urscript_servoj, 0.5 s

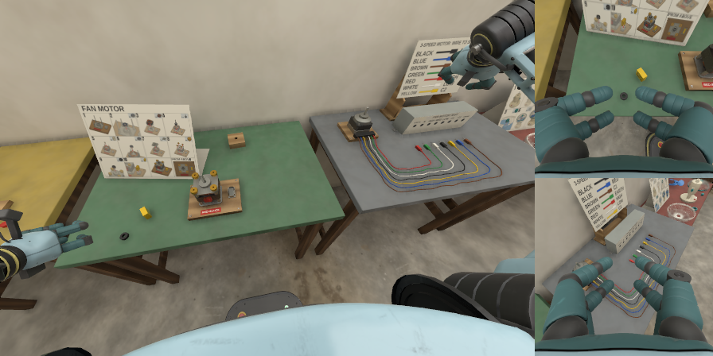R joints 101 82 -81 95 -137 86 -29, 523 -609 1239, 47 -67 -57, -82 -58 0, 28, tips 18 -22 131, 19 22 131, -19 22 131, -19 -23 131. L joints -38 29 48 136 -124 68 -97, 383 443 999, 72 0 -70, 0 -100 0, 24, tips 18 20 109, 19 -20 109, -19 -20 109, -19 20 109. Torso joints 753. Base. Camera 125 -13 1445, 60 -10 -79, -17 -99 0
servoj([1.7700, 1.4276, -1.4072, 1.6634, -2.3831, 1.4956, -0.4986]) # right
rq_move(191) # right
set_thumb([0.018, -0.022, 0.131]) # right
set_index([0.019, 0.022, 0.131]) # right
set_middle([-0.019, 0.022, 0.131]) # right
set_ring([-0.019, -0.023, 0.131]) # right
servoj([-0.6719, 0.5011, 0.8375, 2.3686, -2.1596, 1.1790, -1.6880]) # left
rq_move(201) # left
set_thumb([0.018, 0.020, 0.109]) # left
set_index([0.019, -0.020, 0.109]) # left
set_middle([-0.019, -0.020, 0.109]) # left
set_ring([-0.019, 0.020, 0.109]) # left
set_torso([0.753])
set_base([0.000, 0.000, 0.0000])

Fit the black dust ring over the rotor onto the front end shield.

servoj([1.7698, 1.4267, -1.4075, 1.6625, -2.3834, 1.4952, -0.4985]) # right
set_middle([-0.019, 0.023, 0.131]) # right
set_ring([-0.019, -0.022, 0.131]) # right
servoj([-0.6941, 0.3966, 0.6118, 2.1646, -2.2763, 0.8949, -1.8558]) # left
set_base([0.000, 0.000, -0.0001])
